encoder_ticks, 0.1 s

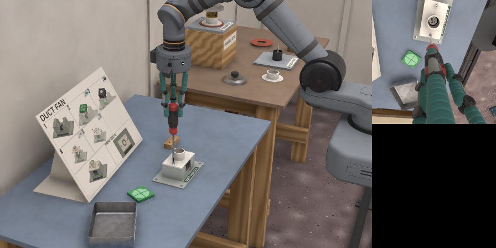R joints 3 -5 39 84 -19 67 18, 640 3 1065, 0 0 -100, -57 -82 0, 31. Torso joints 875. Base. Camera 2 1384 1792, 35 -82 -45, -91 -40 2
2084,1991,2486,3001,1835,2815,2255,31,875,0,0,2048

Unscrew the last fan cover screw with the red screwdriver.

2043,2048,2491,2993,1832,2822,2562,0,875,0,0,2048
